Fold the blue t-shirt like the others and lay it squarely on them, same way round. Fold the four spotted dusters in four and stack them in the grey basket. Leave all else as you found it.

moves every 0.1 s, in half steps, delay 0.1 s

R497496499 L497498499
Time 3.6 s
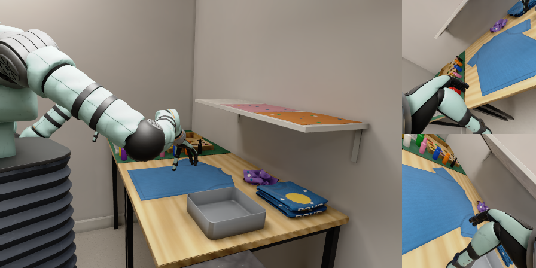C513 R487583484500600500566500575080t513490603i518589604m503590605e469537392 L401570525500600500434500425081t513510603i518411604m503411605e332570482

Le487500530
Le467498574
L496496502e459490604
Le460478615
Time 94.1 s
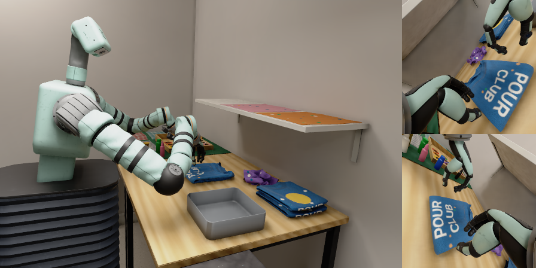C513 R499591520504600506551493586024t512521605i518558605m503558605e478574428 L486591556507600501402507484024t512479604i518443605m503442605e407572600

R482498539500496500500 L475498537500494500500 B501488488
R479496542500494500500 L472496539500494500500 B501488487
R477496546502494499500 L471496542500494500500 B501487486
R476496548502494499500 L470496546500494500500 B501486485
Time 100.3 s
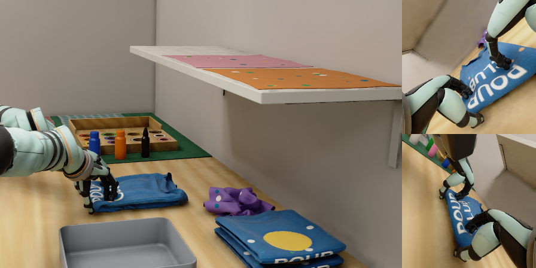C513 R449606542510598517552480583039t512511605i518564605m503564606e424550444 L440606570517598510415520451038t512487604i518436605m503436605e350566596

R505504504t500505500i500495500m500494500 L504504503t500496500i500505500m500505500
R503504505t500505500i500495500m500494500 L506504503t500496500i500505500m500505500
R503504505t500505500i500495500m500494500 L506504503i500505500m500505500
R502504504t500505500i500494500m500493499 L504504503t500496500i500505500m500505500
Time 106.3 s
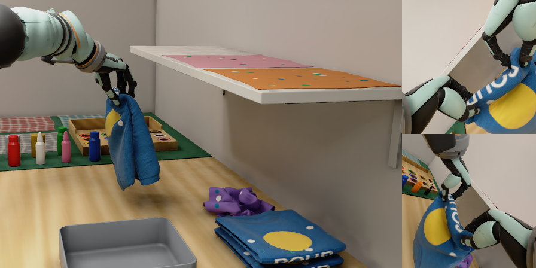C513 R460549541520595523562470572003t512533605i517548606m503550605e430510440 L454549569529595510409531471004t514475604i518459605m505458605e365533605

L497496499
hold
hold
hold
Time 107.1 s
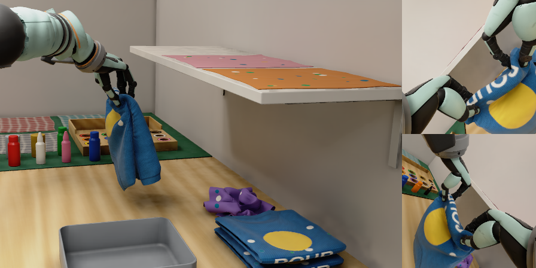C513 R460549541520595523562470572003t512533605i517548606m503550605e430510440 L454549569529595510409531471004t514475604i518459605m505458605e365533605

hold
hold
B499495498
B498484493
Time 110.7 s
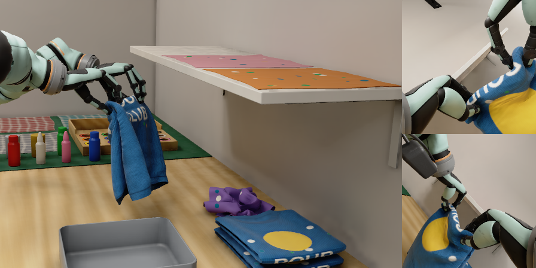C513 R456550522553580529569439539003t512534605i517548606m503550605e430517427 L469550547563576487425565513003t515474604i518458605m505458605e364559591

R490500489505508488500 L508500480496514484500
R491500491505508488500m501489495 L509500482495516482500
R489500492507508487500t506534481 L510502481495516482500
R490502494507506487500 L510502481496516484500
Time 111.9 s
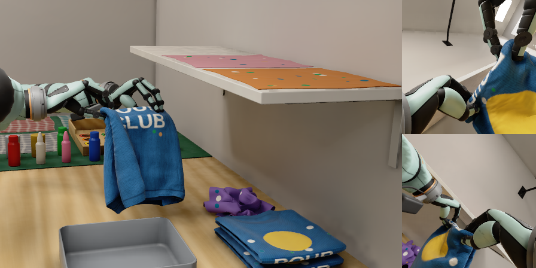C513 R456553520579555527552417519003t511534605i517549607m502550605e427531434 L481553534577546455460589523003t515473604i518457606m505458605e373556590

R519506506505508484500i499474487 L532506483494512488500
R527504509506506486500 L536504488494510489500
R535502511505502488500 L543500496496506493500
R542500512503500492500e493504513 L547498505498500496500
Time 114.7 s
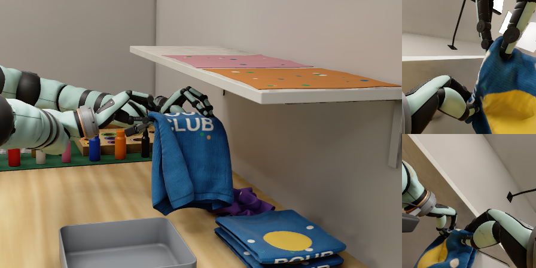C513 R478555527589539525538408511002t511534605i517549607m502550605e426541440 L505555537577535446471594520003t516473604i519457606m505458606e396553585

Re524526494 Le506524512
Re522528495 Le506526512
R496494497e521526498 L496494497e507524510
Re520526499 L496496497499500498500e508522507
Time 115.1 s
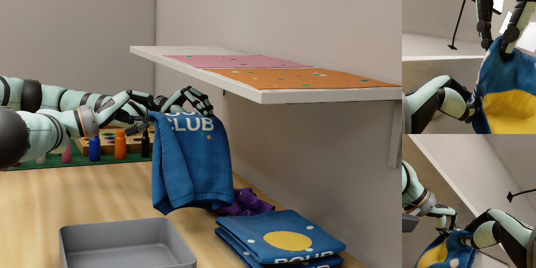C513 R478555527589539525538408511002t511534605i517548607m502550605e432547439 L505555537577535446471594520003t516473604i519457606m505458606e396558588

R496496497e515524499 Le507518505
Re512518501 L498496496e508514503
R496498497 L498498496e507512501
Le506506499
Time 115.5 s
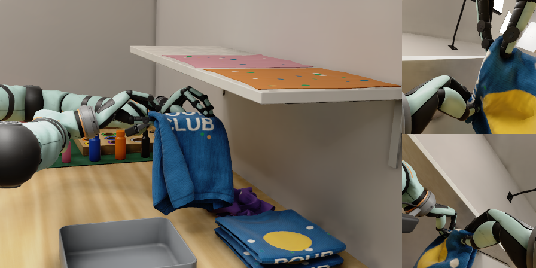C513 R478555527589539525537408511002t511534605i517548607m502550605e435552438 L505555537577534446472594520003t516473604i519457606m505458606e397561590

hold
hold
hold
hold
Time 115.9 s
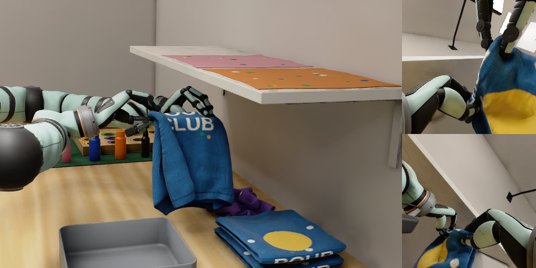C513 R478555527589539525537408511002t511534605i517548607m502550605e435552438 L505555537577534446472594520003t516473604i519457606m505458606e397561590

L499498498
hold
hold
hold
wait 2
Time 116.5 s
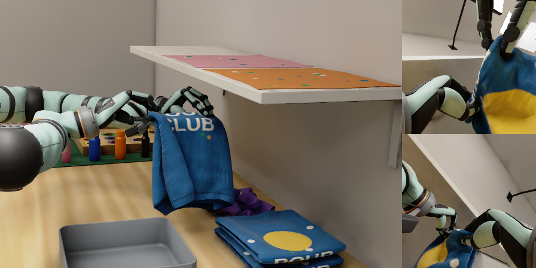C513 R478555527589539525537408511002t511534605i517548607m502550605e435552438 L505555537577534446472594520003t516473604i519457606m505458606e397561590

hold
Re497528499
Re495558498
Re488568499
Re486562503
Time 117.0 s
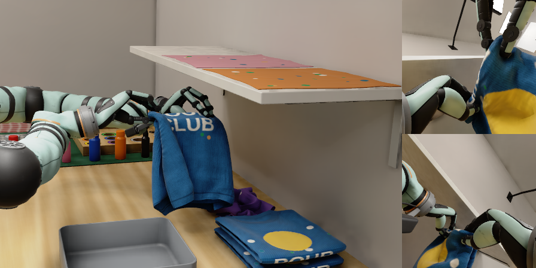C513 R478555527589539525538408511002t511534605i517548607m502550605e434562438 L505555537577534446472594520003t516473604i519457606m505458606e397561590

R501496497 L500494496
R504496495501496497500 L504496495
R512494492501494497500e511482486 L512494494
R520494490501494497500e514476484 L520494492499500498500
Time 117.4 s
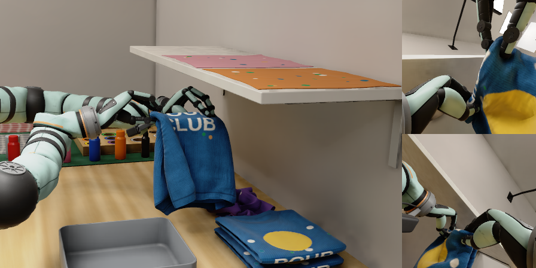C513 R480555527588538527536408512002t511534605i517548607m502550605e434564437 L507555537577534446472594520003t516473604i519457606m505458606e398561589

R527492491502492495500e515476481 L527492491
R529494492502490495500e512482480 L530494493499500498500
R532494492503490496500e509484482 L531494495
R531496495503490496500e507484487 L532494497
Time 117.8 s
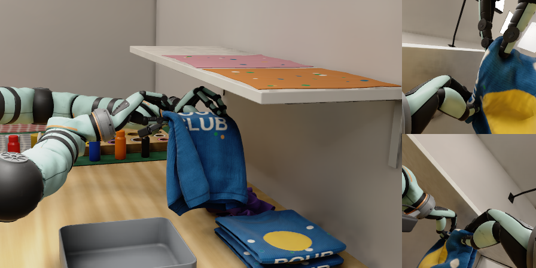C513 R487554525588535533533406513002t511534605i517548607m502550605e436560432 L514554536577533446473594519003t516473604i519457606m505458606e405561586

R529496499501490497500 L531496500
R531496500501492497500 L530496502
R530496502501492497500 L531496504
R529496503502492499500 L531496504
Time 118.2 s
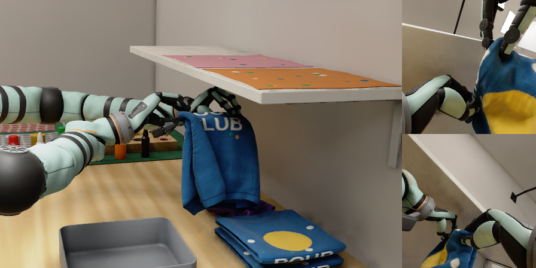C513 R496554526586533540530406514002t511534605i517549607m502550605e437557432 L522554537577533445473594519003t516473604i519457606m505458606e411560582

R530494505502492499500 L530496505
R530496505500494500500 L531496507
R528496506500496500500 L531496507
R528496506 L531496507
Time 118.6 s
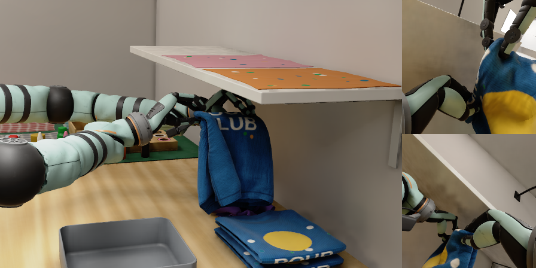C513 R502554528584533543529405515002t511534605i517549607m502550605e437555434 L529554538577533445473594519003t516473604i519457606m505458606e417558577

R529496508500498500500 L531496507
R527496509 L529496508
R522494509500498500500 L527496509499498498500
R519494506 L522496507
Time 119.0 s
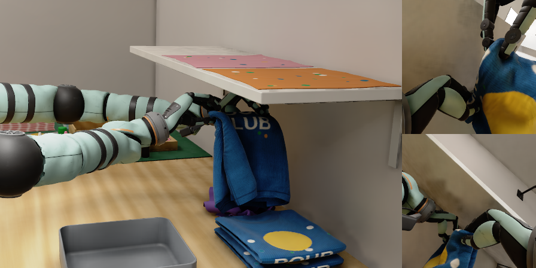C513 R510554530584533544529406516002t511534605i517549607m502550605e434553440 L536554541577532445474595519003t516473604i519457606m505458606e424557570

R511496503 L513496502
R503496501 L506496499
R499494498
hold
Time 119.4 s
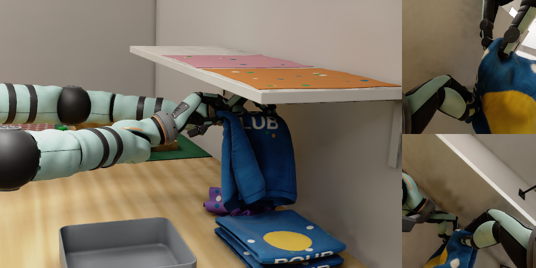C513 R512554531584533544529406516002t511534605i517549607m502550605e432553443 L538554541578532446474595518003t516473604i519457606m505458606e427556566

L496494497
hold
hold
hold
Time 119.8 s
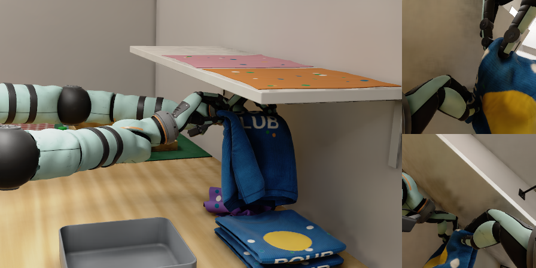C513 R512554531584533544529406516002t511534605i517549607m502550605e432553444 L538554541578532446474595518003t516473604i519457606m505458606e427556566

hold
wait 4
R496496493 L496498493503500501500
R496498488499502503500 L499498489
R500500482498506505500e503494494 L502498481502500504500
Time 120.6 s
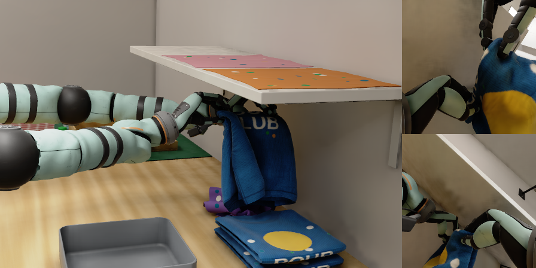C513 R512554531584534543530406516002t511534605i517548607m502550605e432553443 L539554541577533446473594519003t516473604i519457606m505458606e427556566

R503500476497508508500 L504502473504500507500
R505502470495510512500 L507504469506500508500
R504504469493512513500 L508504469506498508500
R506506468493512513500e506492490 L507506469507498510500
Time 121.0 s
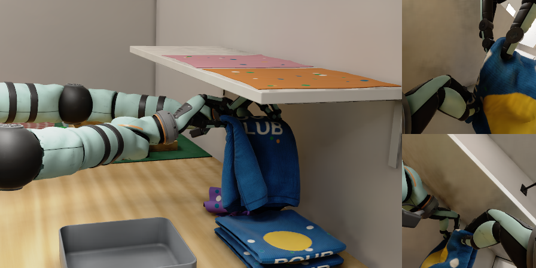C513 R514556524584543534540410517002t511534605i517548607m502550605e435552439 L541556534575541448466591523003t516473604i519457606m505458606e429555564

R506506472496512513500e503492494 L505508470507500510500
R504506473496512513500e503496496 L505508470507500510500
R505510475495510516500 L506510472508498512500
R505510475495510516500 L505510475508498512500
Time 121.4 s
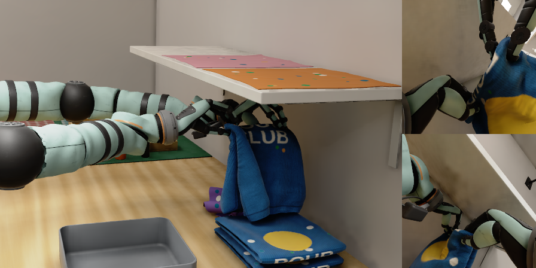C513 R516559519581552526550415516002t511534605i517548606m502550605e436550436 L543559529572549451460587528003t516473604i519457606m505458606e430552562

R505512475495510516500 L504512473508498512500
R506512477495510516500 L505512475508498512500
R506514477495510516500 L503512476508500512500
R504514478497508515500 L503514476508498512500
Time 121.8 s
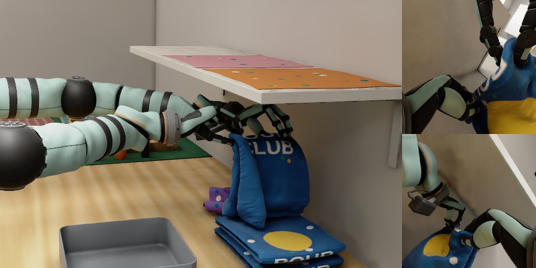C513 R518563514576563518561422515002t511534605i517548606m502550605e436550436 L545563524568558454452582533003t516473604i519457606m505458606e432550559

R504512478497508515500 L505512475508498512500t502466483
R506512477498510517500 L505512475509498513500
R506512477498508517500 L505512475509498513500
R505512475496508518500 L505512475508496512500
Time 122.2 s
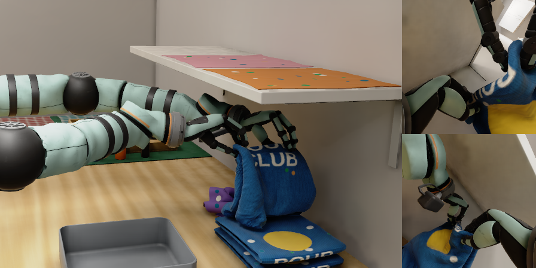C513 R520567510568572512571431512002t511534605i517548606m502550605e436550436 L547567519562567459444574537003t515473604i519458606m505458605e435547554

R505512475498508517500 L505514475508496512500
R503512480498508514500 L501514477508498512500
R502510481498506513500 L501508479506498511500
R501504484498504510500 L499504485504498507500
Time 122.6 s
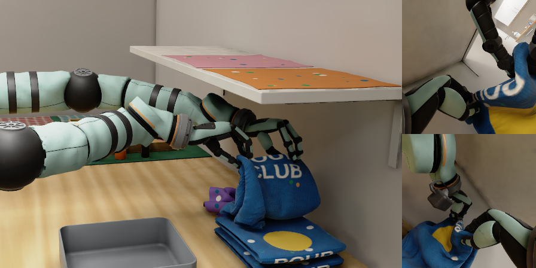C513 R521571505560580507579440509002t511534605i517547606m502549605e436550436 L548571515557574464438568539003t515474604i519458606m505458605e437544549

R499502489499504507500 L497500490505498504500
R497498495499502503500 Lm500512493
L495496498500500500500
hold
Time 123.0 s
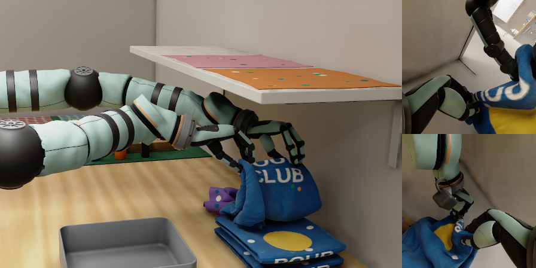C513 R522572504557582506581442509002t511534605i517547606m502549605e436550437 L549572514556575465436566540003t515474604i519458606m503459605e438544547

Li495525486
hold
Lt502465483
R493496495 L494496497m502512494
L491496496t502464482
Lm502512493
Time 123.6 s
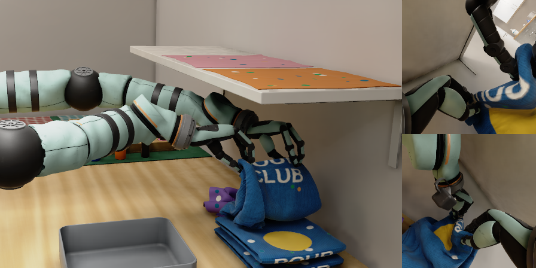C513 R522572504557582506581442509002t511534605i517547606m502549605e436550436 L548572514556575465436566540003t515475605i519459605m503459605e438544548

hold
hold
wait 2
R493494499501498497500 L493494499499500498500
R492490502 L493490504498502496500
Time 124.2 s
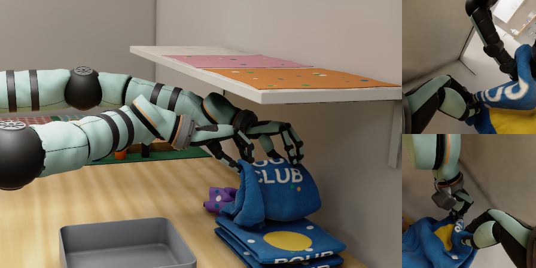C513 R522572504558581506581442509002t511534605i517547606m502549605e436550436 L548572514556575465436566540003t515475605i519459605m503460605e437544548

R490486507501496493500 L491486509497502495500
R488482511502494487500 L487482514495502491500
R485480515503492485500 L485480519492502488500
R485478519502490483500 L485478519491502487500
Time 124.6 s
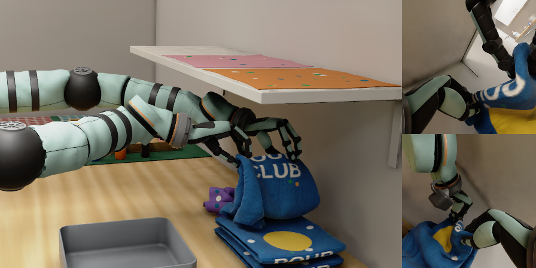C513 R520569507563577509576436511002t511534605i517547606m502549605e436550435 L547569517559571462440570539003t515475605i519459605m503460605e435545553

R487478518504490482500e500496500 L486478521493502486500
R486478516504490482500 L486478521493502486500
R486478516504490482500 L485478519491502487500
R487478514504490482500 L485478519491502487500
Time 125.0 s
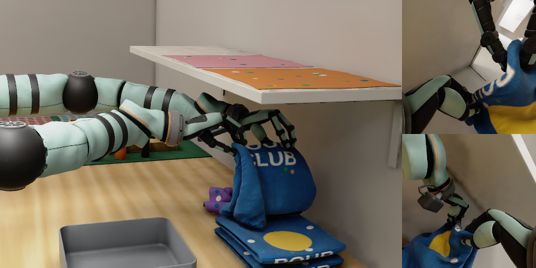C513 R518564512572568516566426515002t511534605i517547606m502550605e437550434 L545565522565562457448578535003t515474605i519459605m503460606e432549559

R487480514505490484500 L488480515491502487500
R487480514505492484500 L489480514491502487500
R487480514506492481500 L488480515491502487500
R489480513506492481500 L488480515491502487500
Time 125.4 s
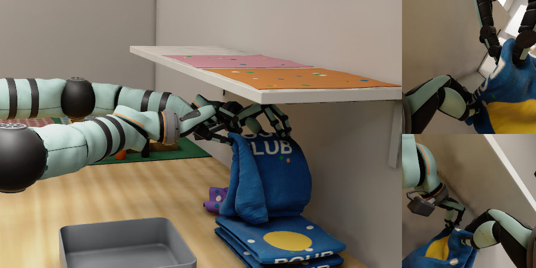C513 R517560516579557523555418516002t511534605i517548606m502550605e437551434 L543561526570552452457585530003t515474605i519459605m503460606e431552562

R489480513506492481500 L488480515490502485500
R487482514506492481500 L488480515490500485500
R486484516507490483500 L487482518491500487500
R487484518505490484500 L486484521494500488500
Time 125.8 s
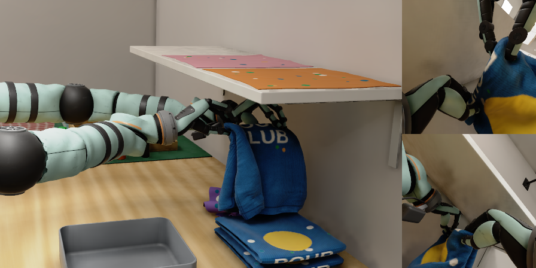C513 R515557520584545530542411515002t511534605i517548606m502550605e436552435 L541557530575541448466591523003t515474605i519458605m503460606e429556564

R486486521506490486500 L486486521494500489500
R485486519505490488500 L486488521494500492500
R487490514503492494500 L488490515495500494500
R492492506503494496500 L490492507
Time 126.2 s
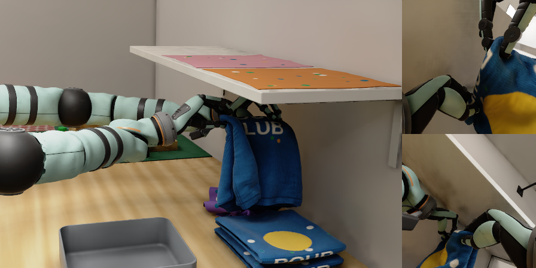C513 R513554526585535538532406515002t511534605i517548606m502550605e435553438 L539554536577533446473594519003t515474605i519458605m503460606e427558565

R494494501
hold
hold
L496496497
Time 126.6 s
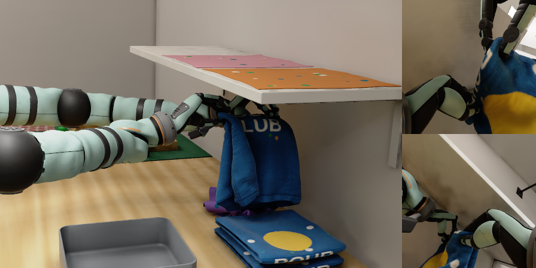C513 R512554526585534540531406515002t511534605i517548606m502550605e435553439 L539554536577533446473594519003t515474605i519458605m503460606e427558566

hold
B498505500
B494517500
L495494503499500498500 B489531500
L492496511 B486538500
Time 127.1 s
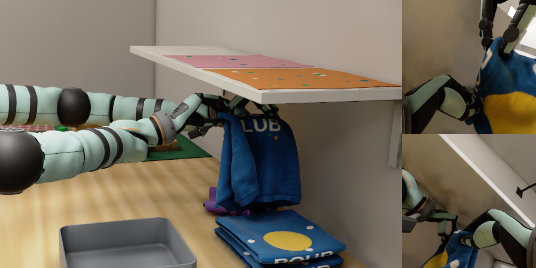C513 R511554529585534540531406514002t511534605i517548606m502550605e432553446 L538554539577533446473594519003t515474605i519458605m503460606e425558573

B487536500
B490526500
L501496484 B496512500
hold
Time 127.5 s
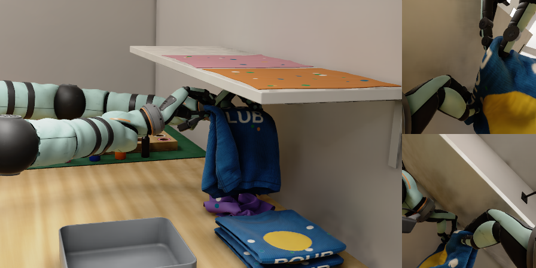C513 R505554547585535539531406515002t511534605i517548606m502550605e428553457 L532554557577532445473595518003t515474605i519458605m503460606e421558584

hold
hold
hold
hold
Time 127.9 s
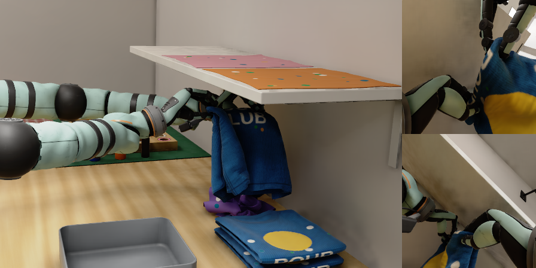C513 R506554544585534540531406514002t511534605i517548606m502550605e428553457 L533554554577533446473594519003t515474605i519458605m503460606e421558584

hold
hold
hold
hold
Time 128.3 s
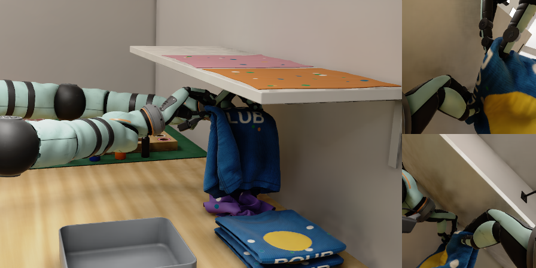C513 R506554544585534540531406515002t511534605i517548606m502550605e428553457 L532554554577533446473595519003t515474605i519458605m503460606e421558584

hold
R495498498499500503500 L495496498501500502500
R495500496497500504500 L495500496502500504500
R497502495497500506500 L495504496505500504500
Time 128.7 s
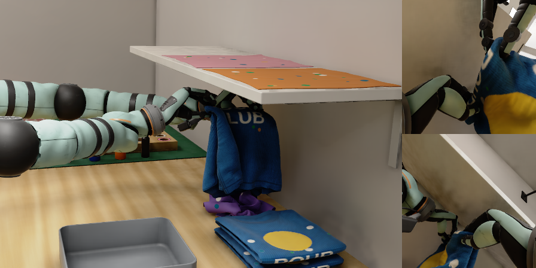C513 R506554545585536539533407515002t511534605i517548606m502550605e428552457 L532554555577534446472594519003t515474605i519458605m503460606e420557584

R495506496495500512500 L495506496506500508500
R495508498494500514500 L495508496508500512500
R496510497493500517500 L496512497509500513500
R496512497493500517500 L496512497511500512500
